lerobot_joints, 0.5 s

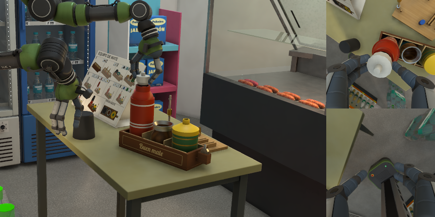R joints 18 -6 107 39 -88 108, 445 -266 192, 0 0 -100, -54 -84 0, 56, tips 0 -37 146, 12 36 147, -12 35 147. L joints -13 39 57 12 -71 154, 697 71 271, -17 13 -98, 77 -59 -21, 42, tips 0 30 145, 12 -29 146, -12 -30 146. Torso joints 827. Base. Camera 521 -1691 666, 14 95 -28, 99 -13 5
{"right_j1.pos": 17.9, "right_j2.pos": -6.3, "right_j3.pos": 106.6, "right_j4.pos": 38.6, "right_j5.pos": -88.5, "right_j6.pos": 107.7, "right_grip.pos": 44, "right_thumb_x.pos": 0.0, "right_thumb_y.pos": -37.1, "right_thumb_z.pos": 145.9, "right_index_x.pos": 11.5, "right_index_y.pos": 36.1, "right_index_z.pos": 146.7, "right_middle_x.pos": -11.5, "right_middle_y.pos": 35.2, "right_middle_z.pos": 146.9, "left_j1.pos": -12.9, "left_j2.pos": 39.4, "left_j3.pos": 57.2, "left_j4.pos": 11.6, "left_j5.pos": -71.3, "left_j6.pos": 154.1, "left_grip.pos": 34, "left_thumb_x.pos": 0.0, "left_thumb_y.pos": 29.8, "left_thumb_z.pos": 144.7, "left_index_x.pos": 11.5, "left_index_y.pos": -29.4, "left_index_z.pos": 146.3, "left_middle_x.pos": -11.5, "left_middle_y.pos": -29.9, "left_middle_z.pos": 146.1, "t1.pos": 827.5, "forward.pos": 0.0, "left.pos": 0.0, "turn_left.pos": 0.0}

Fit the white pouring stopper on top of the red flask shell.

{"right_j1.pos": 17.9, "right_j2.pos": -6.2, "right_j3.pos": 106.5, "right_j4.pos": 38.5, "right_j5.pos": -88.4, "right_j6.pos": 107.7, "right_grip.pos": 44, "right_thumb_x.pos": 0.0, "right_thumb_y.pos": -37.4, "right_thumb_z.pos": 145.9, "right_index_x.pos": 11.5, "right_index_y.pos": 36.3, "right_index_z.pos": 147.3, "right_middle_x.pos": -11.5, "right_middle_y.pos": 34.9, "right_middle_z.pos": 146.9, "left_j1.pos": -12.9, "left_j2.pos": 39.5, "left_j3.pos": 55.2, "left_j4.pos": 11.8, "left_j5.pos": -69.4, "left_j6.pos": 153.6, "left_grip.pos": 22, "left_thumb_x.pos": 0.0, "left_thumb_y.pos": 14.3, "left_thumb_z.pos": 140.3, "left_index_x.pos": 11.5, "left_index_y.pos": -16.5, "left_index_z.pos": 143.3, "left_middle_x.pos": -11.5, "left_middle_y.pos": -17.0, "left_middle_z.pos": 143.2, "t1.pos": 827.4, "forward.pos": -0.1, "left.pos": -0.1, "turn_left.pos": 0.0}
